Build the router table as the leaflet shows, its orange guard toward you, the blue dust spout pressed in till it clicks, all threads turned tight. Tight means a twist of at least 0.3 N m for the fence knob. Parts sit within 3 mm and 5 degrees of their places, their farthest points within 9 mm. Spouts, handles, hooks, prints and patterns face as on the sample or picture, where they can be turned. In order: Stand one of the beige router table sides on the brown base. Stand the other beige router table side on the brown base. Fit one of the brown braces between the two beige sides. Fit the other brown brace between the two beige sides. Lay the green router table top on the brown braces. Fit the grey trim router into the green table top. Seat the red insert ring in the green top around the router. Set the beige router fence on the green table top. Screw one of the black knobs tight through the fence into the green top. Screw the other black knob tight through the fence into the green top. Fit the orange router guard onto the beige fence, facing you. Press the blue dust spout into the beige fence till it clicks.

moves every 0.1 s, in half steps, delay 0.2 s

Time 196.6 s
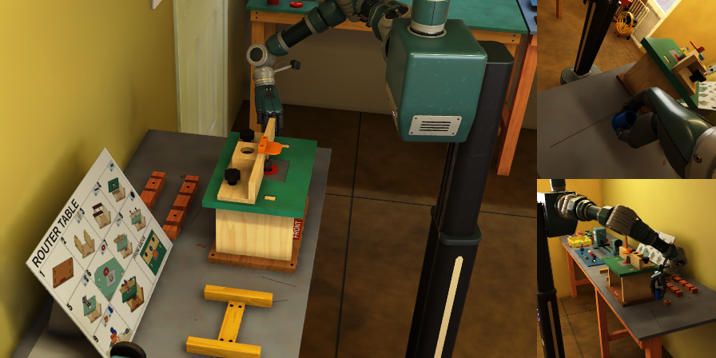C533 R509755716499600501522502403024t516527624i524566625m505566625r490541557l479540552e567660734

R463408417500516500500
R469406415500518500500
R475406414498518501500r500502499
R480410410497516499500
R484414404499516498500
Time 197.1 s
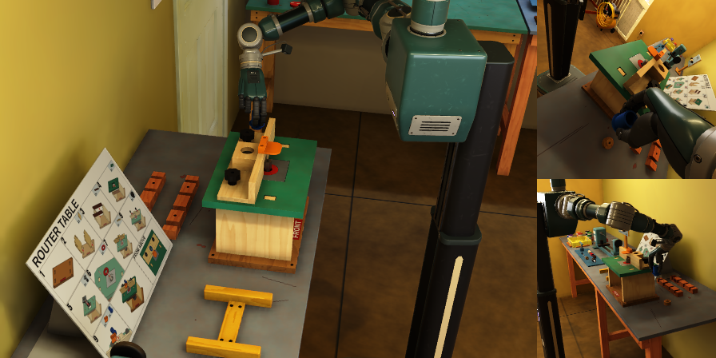C533 R498732695499600501508501400025t516527624i524566625m505566625r490542556l478541551e568657734

R488424397500516500500
R492434389500518500500
R494448382498516501500e459496490
R496466375498516501500e447494485
R499490377500514500500
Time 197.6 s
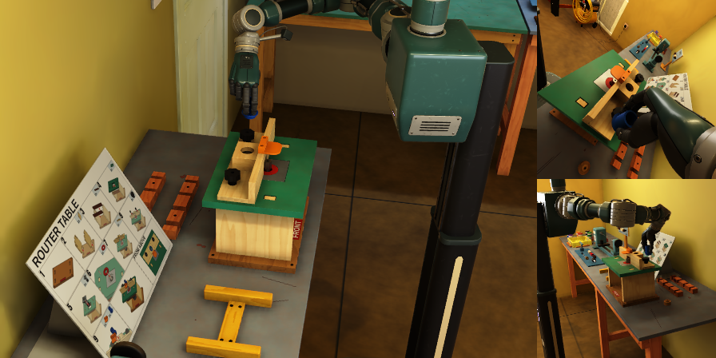C533 R494712669499600501493501400025t516527624i524566625m505566625r490543556l478541551e561656732

R500516382500512500500
R500536408498508501500
R501546445
R503538476
R504520492
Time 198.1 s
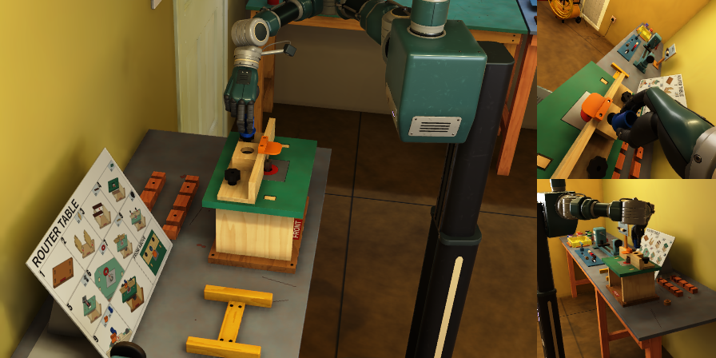C533 R492716641499600501484501401025t516527624i524566625m505566625r490543556l478541551e546658726

hold
hold
R504506499499500496500t500521494m501490497
R504514501499500492500
R504514501
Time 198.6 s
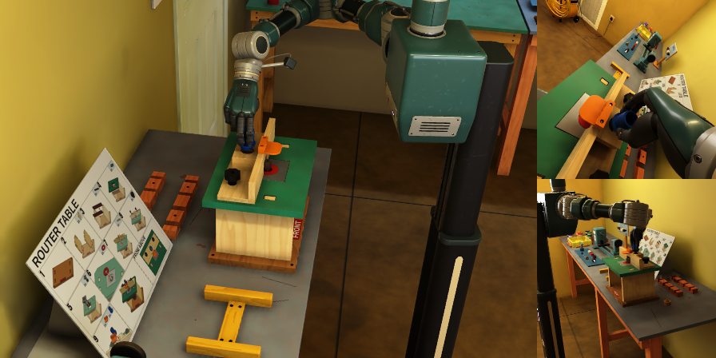C533 R493718640499600500484500401025t516527624i524566625m505566625r490543556l478541551e545659726

R503510497
R503506497
R503506497
R502506499
R502506499t503521494m499489496
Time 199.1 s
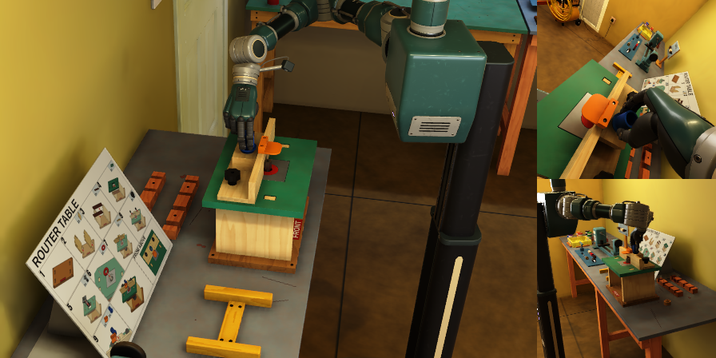C533 R493722640503600500484501401025t514527624i524566625m507567626r490543556l478541551e545660726

hold
hold
R504510499
R503516497
R504522499
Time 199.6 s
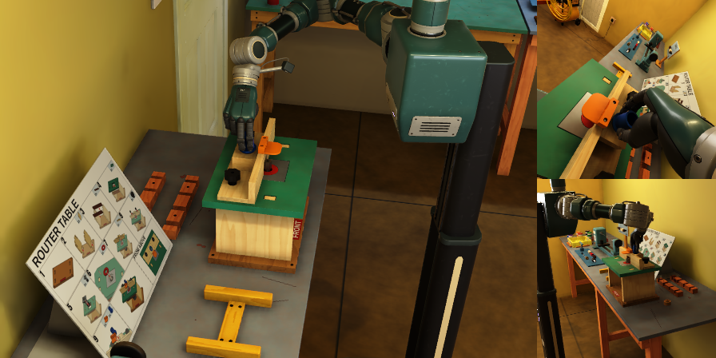C533 R493722640502600500484500401025t514527624i524566625m506567626r490543556l478541551e545660726

R506528498
R504526499
R504532501
hold
hold
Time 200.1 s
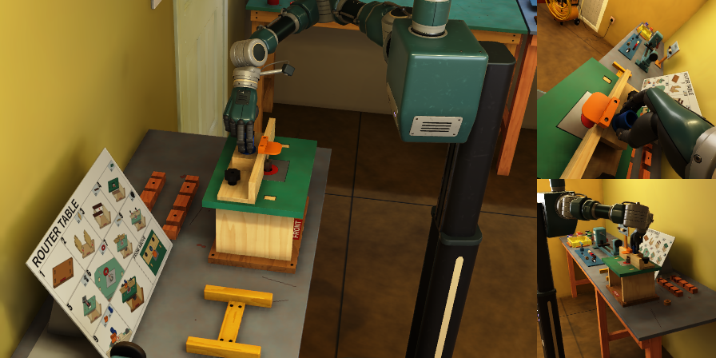C533 R493724640501600499484499401024t515526624i524565625m506566625r490543556l478541551e544661725

R503530501
hold
R503528501503500497500
R502516499501500497500e503496503
R503502497502500499500
R503496497
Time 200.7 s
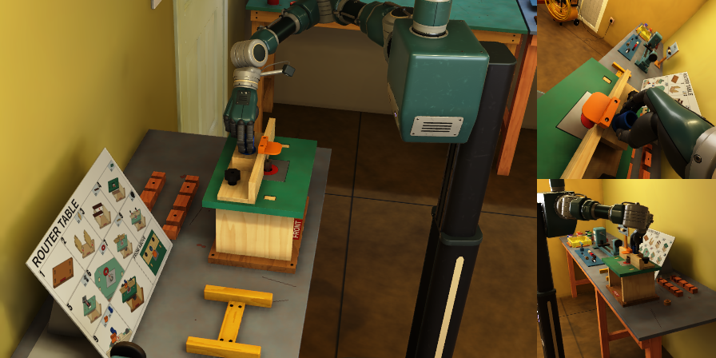C533 R493724640501600498484499401025t515526624i524565625m506565625r490543556l478541551e545661726

R503494497
R503494497
R503494495
hold
R503494495498500501500
hold
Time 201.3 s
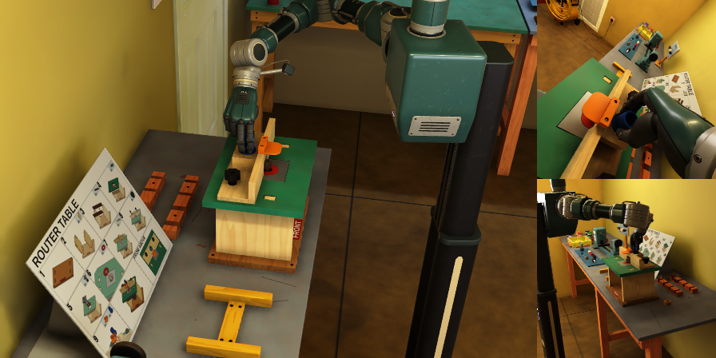C533 R493723640502600499484500401025t515526625i524565625m506566625r490543556l478541551e545660726

hold
R501496497t501517496i498492498m500492497
R501498497t500506499i499497499m500497499
Rt500499500i500501500m500501500
Rt500499500i500501500
Rt500499500i500502500m500502500
R502496499t500499500i500502500m500503500
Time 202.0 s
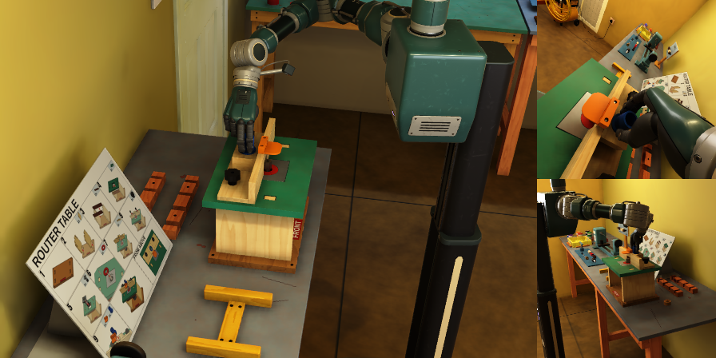C533 R493723640501600498484499401029t515523625i524567626m506567626r490543556l478541551e545660726

R504480499t500496500i500506500m500506500r500499501l500499501
R506458498t500491499i500510500m500510500r500499502l501498503
R516430499t500487500i500514500m500514500r500498506l500498505
R534412502t500485500i500516500m500516500r500499504
R561412506t500489500r500497504
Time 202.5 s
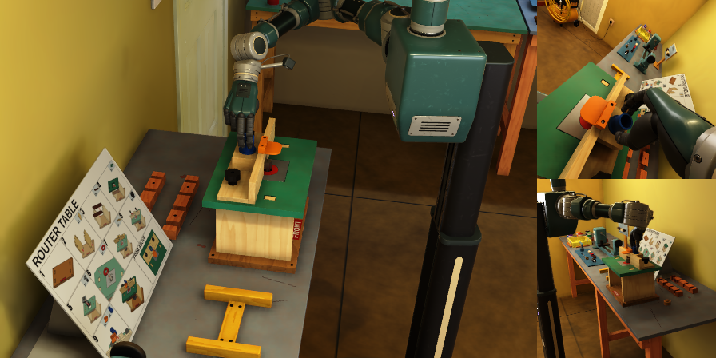C533 R494715640501600498484499401048t515515625i524578626m506578626r490542559l479539554e546658727

R581424510r500498504l501500502
R585438511
R574448508l501500502
R554460506r500501501l500500502
R539472502r500501501
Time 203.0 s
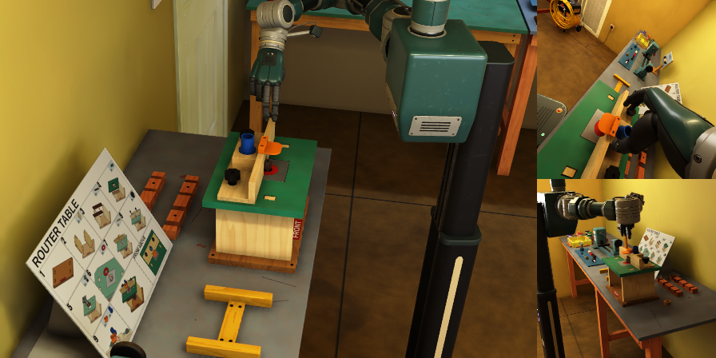C533 R512696643501600498483498401070t515504625i524589626m506589626r490539564l479539557e560653732

R521484500r500501501l500500502
hold
R503500497
hold
hold
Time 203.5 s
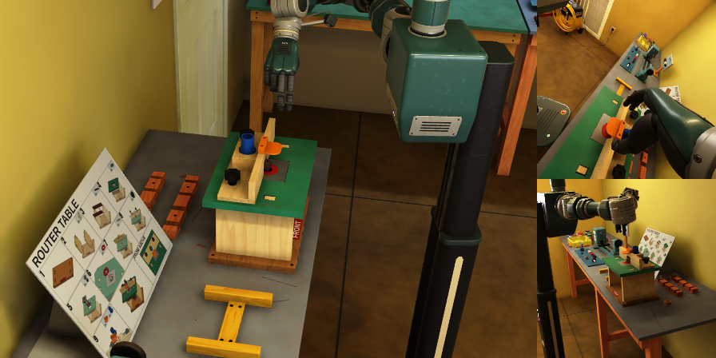C533 R516693643501600498484498401070t515504625i524589626m506589626r490540566l479539560e564652733

hold
hold
hold
hold
hold
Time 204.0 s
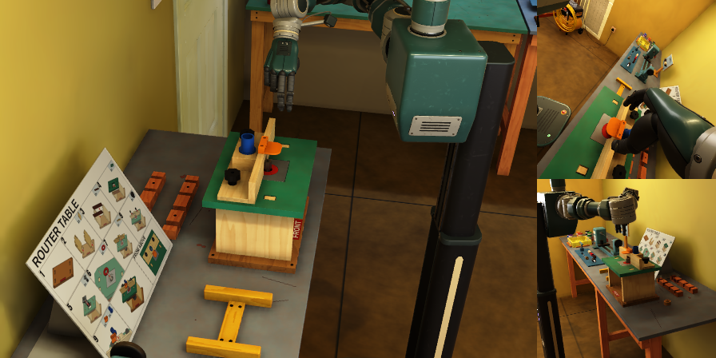C533 R517693643502600498484498401070t515504625i524589626m506589626r490540566l479539560e564652733

hold
hold
hold
hold
hold
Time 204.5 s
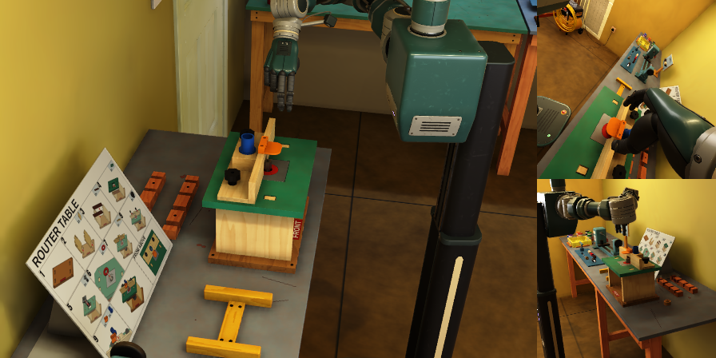C533 R517693643502600498484498401070t515504625i524589626m506589626r490540566l479539560e564652733

done
